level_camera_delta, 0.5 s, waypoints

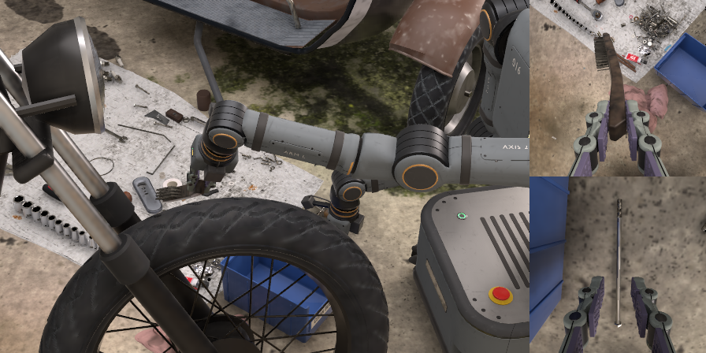R 153 1508 1452, -7 100 3, 45 0 89, 30. L -134 1108 1252, -29 89 36, 96 26 14, 16. Camera 1576, -1 66 75, 100 1 0

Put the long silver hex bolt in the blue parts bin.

R505509498500499499500 L500500500500500500484
